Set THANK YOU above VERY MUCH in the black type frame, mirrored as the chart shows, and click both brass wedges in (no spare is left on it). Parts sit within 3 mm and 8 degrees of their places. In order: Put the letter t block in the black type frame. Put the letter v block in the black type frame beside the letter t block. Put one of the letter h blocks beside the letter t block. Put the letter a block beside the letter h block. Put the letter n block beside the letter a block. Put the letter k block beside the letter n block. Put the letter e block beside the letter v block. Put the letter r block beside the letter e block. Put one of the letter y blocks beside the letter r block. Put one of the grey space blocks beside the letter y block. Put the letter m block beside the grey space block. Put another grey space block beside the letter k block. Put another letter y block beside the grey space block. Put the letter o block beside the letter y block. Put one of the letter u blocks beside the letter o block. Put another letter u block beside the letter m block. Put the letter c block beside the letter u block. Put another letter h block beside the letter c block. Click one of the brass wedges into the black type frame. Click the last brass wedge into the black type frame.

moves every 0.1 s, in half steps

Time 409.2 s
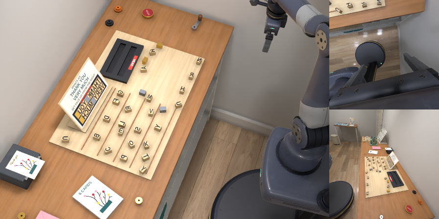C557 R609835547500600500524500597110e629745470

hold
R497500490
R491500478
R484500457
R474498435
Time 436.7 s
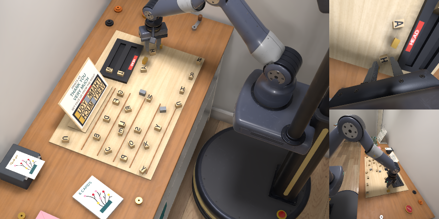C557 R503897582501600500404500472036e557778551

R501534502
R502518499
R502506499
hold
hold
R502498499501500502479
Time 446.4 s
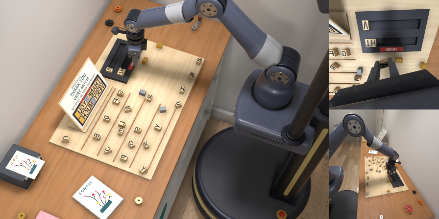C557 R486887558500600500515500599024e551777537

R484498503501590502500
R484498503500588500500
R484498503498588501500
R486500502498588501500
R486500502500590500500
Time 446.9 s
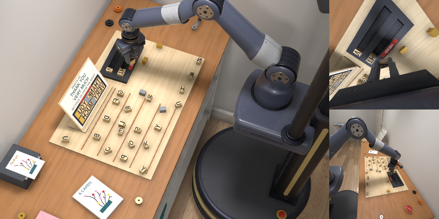C557 R481887559500600500584500554024e549781538

R484500501500590500500
R484500501501588502500
R484502503501584502500
R484504503500576500500
R484512503500558500500
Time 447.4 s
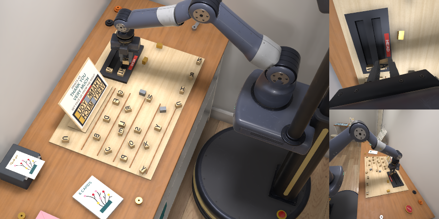C557 R476888560500600500598500479024e546785538

R484516503500536500500
R492514502501516502500
R498512501
R503506501
R503502501498500501500
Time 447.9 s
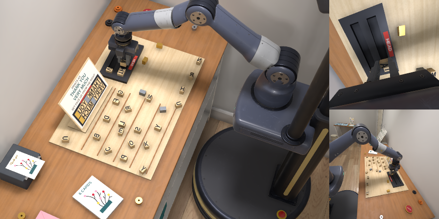C557 R474892560500600500595501468024e544788538

hold
hold
hold
R500506500502500508500
R500516500505500515500
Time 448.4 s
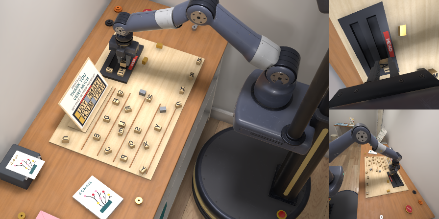C557 R474893560496600501595504468024e544788538

R503520501505500515500
R503522501
R504516499
R504508499499500496500
R501506497496500489500
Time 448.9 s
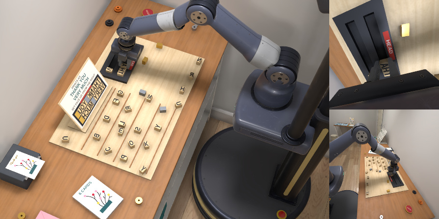C557 R474898560493600502595507468024e544788538

R499510496492500484500
R499510496494500487500
R500504500499500496500
R502500499
R502500499
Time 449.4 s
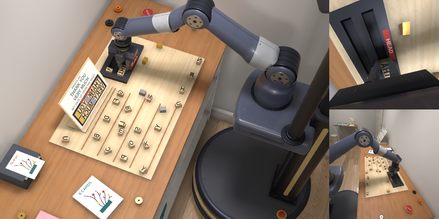C557 R474899559500600499595500468024e541793539

hold
hold
R502500499500500500510
R502500499500500500509
hold
hold
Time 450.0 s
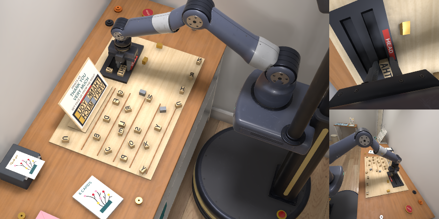C557 R474900559501600499595499468033e541793539

R503492501
R503480501
R507464502500498500500
R518450503500494500500
R540450506500484500503
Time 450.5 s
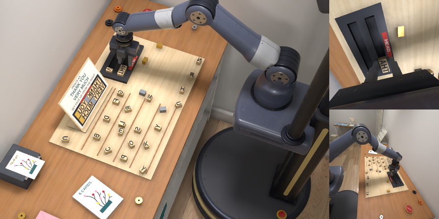C557 R476891560500600499596500472033e544788539

R566462510500470500500
R591476514500452500500
R611488516500436500500
R621496517500430500500
R628500519502426499500
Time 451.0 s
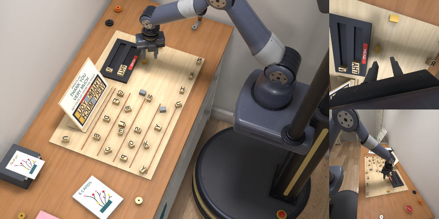C557 R504887564500600500597500525036e558770540

R629500521502424499500
R626498520499426498500
R624498518499428498500
R618500518502430499500
R609500517502440499500
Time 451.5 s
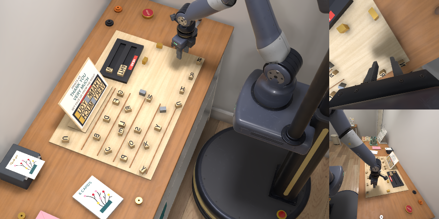C557 R538887569500600500559500581036e575758543

R593500514499456498500
R571504510499474498500
R553508508500488500500
R532510506
R514510504
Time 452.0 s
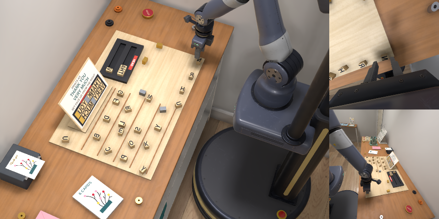C557 R552888571499600500545501589036e583755545

R504508501
hold
hold
R500500500
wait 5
R500500500
hold
hold
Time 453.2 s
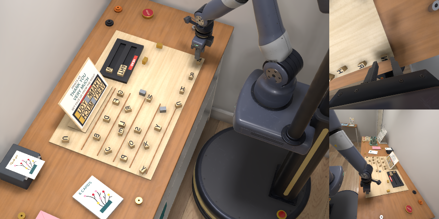C557 R552890572500600500545500589036e583756546

hold
R502514499
R502528499
R500538500
R500540500
R500532500
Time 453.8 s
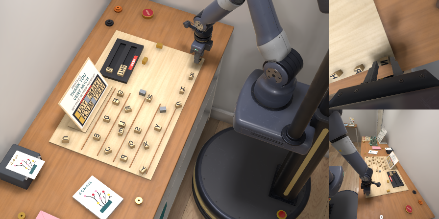C557 R552897572500600500545500589036e578760550

R500518500
R502506499
R502500499
hold
R500500500502500499479
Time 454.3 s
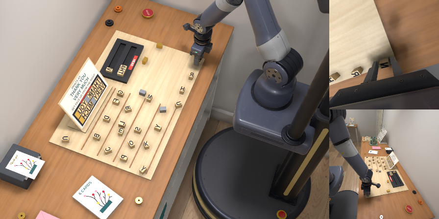C557 R552900572500600500545500589036e576762552

hold
hold
R502498499
hold
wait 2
R500486500
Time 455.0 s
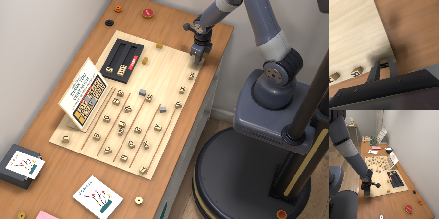C557 R552900571500600501545499589024e576762552

R500472500
R497456499498502501500
R487448498498506501500
R461452496500516500500
R432468493500530500500
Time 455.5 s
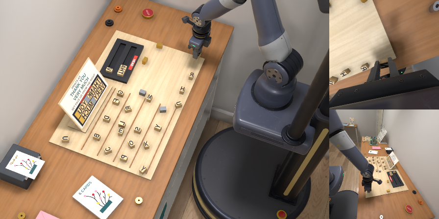C557 R548889571500600500550500587024e581756545

R406482491500550500500
R389492490500564500500
R378496487498572501500
R374498487499578503500
R372500487501578502500
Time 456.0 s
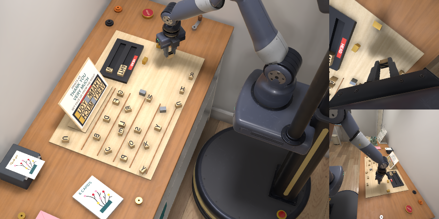C557 R517886568501600500590499543024e567764542

R370500488501578502500
R376500488501576502500
R382498488499572503500
R400502491499554503500
R418506493501538502500
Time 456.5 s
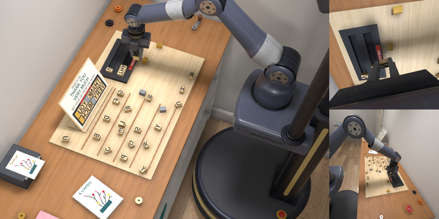C557 R484887565501600500598499478024e550780541

R444514495501522502500
R465522497
R485520499501502502500
R496514501
R503504501
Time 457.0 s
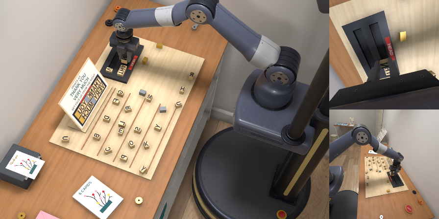C557 R475892564500600500595500468024e544789540

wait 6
R503498501
hold
hold
hold
R503506501503500510500
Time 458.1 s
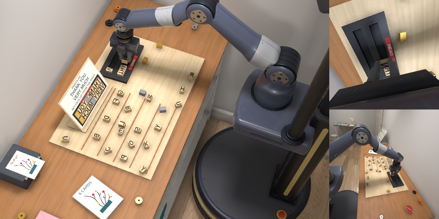C557 R475892564500600500595500468024e544789540

R501514502506500517500
R500518500505500515500
R502522499502500508500
R504518499
R504510499499500496500
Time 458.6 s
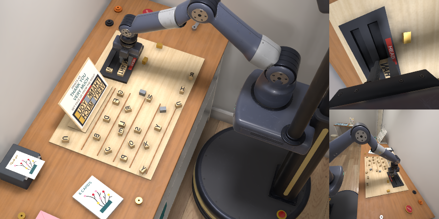C557 R475897564491600504594510468024e545787540

R501506497496500489500
R497508497494500483500
R497508497496500487500
R499506498
hold
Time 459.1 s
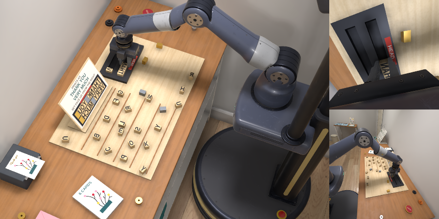C557 R475899563501600500595499468024e542793541

hold
hold
R500498500501500502510
R500498500501500502509
hold
hold
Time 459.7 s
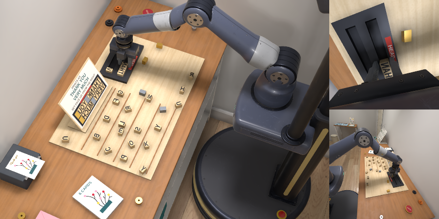C557 R475899563500600501595500468033e542793541

R503492501
R503480501
R504466494500498500500
R507452483500494500500
R511448463500482500503
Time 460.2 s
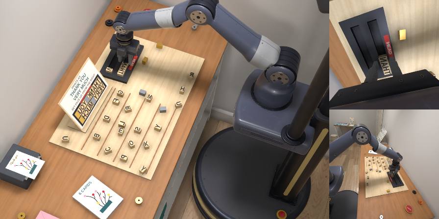C557 R476891561500600501596500472033e544788539

R518460439499466498500
R524478419499450498500
R527488403498432501500
R530494393498420501500
R532498391500416500500
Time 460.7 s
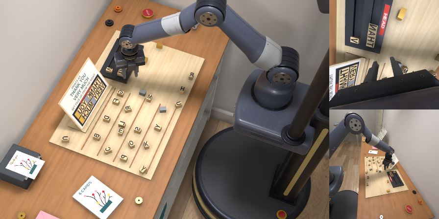C557 R481887539500600500597500523036e549777527

R532500391500416500500
R532498391500416500500
R532498391499418498500
R530498393499418498500
R530498393498416501500
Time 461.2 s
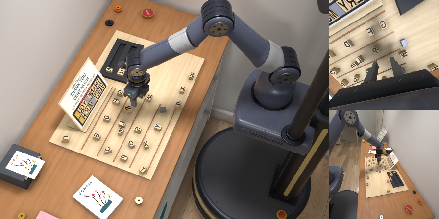C557 R490887506500600501544499590036e553771511

R530498393498418501500
R532498393500420500500
R531498395500422500500
R527498403499434498500
R525500416499454498500
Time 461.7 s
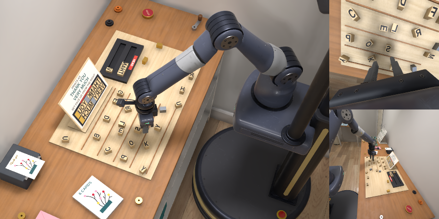C557 R498887478500600501477499597036e557770497

R521504434498474501500
R515506451498490501500
R510508472
R504510488
R502508499498500501500
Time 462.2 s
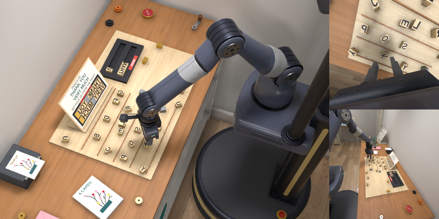C557 R500889468500600500469500595036e557771490

hold
R503498501500500500500
hold
R500498500
hold
hold
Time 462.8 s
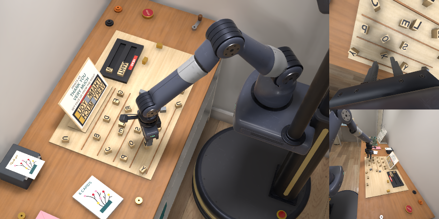C557 R500889468500600500469500595036e557771490

hold
R503514501
R503528501
R500540500
R500542500
R503534501
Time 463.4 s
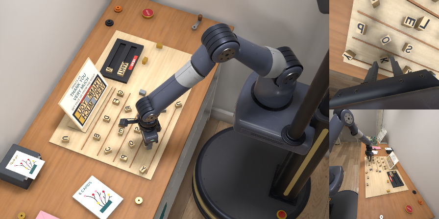C557 R500896468500600500469500595036e553776489

R503518501
R503506501
hold
hold
R501498502500500500479
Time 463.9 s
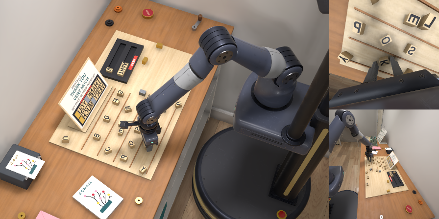C557 R500900468500600500469500595036e552777488

hold
hold
hold
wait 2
R502486499
R503470501
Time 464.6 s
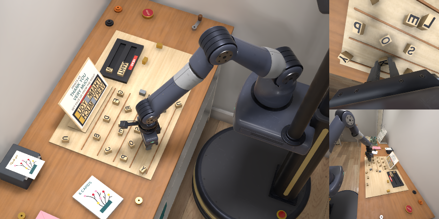C557 R500899468500600500469500595024e553777489

R501452508
R497442522500498500500
R490452554500490500500
R482468586500482500500
R473482612500472500500
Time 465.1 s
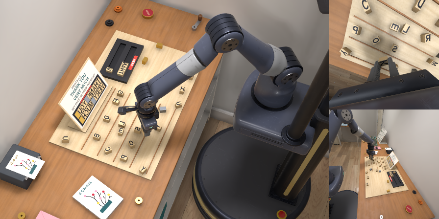C557 R497887479500600500462500592024e556770496

R472494627500464500500
R472498633501460502500
R471498636503460501500
R471498636503460501500
R470500632502460499500
